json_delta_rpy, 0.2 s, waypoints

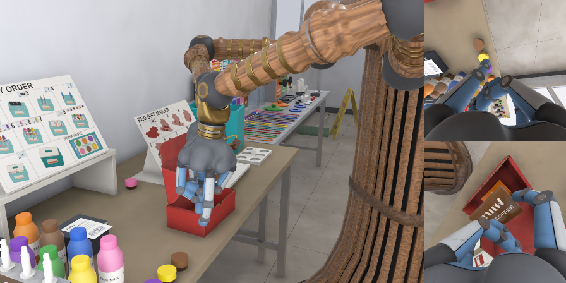R 553 -30 920, 3 -4 -100, 78 -62 5, 0, tips 0 36 115, 62 0 180, 0 -6 139, -63 0 180. L 616 296 960, 12 -1 -99, -99 5 -12, 0, tips 0 -35 115, 30 0 190, 0 8 139, -47 0 179. Base. Camera 743 1130 1377, -17 -94 -29, -98 18 0

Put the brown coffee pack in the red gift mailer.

{"right": {"position": {"x": 1.0, "y": -0.2, "z": -44.1}, "rotation": {"roll": 0.3, "pitch": -0.4, "yaw": 0.1}, "thumb": {"thumb_x": 0.0, "thumb_y": -1.4, "thumb_z": 7.1}, "index": {"index_x": -5.4, "index_y": -0.4, "index_z": -0.6}, "middle": {"middle_x": 0.0, "middle_y": -2.8, "middle_z": -4.6}, "ring": {"ring_x": 6.2, "ring_y": 0.0, "ring_z": -0.6}}, "left": {"position": {"x": -0.1, "y": -0.1, "z": -0.6}, "thumb": {"thumb_x": 0.0, "thumb_y": 0.9, "thumb_z": 5.3}, "index": {"index_x": 7.0, "index_y": -0.1, "index_z": 1.1}, "middle": {"middle_x": 0.2, "middle_y": 6.5, "middle_z": -9.7}, "ring": {"ring_x": -0.9, "ring_y": 0.0, "ring_z": 0.7}}, "base": {"forward": 0.5, "left": -0.6, "turn_left": 0.0}}
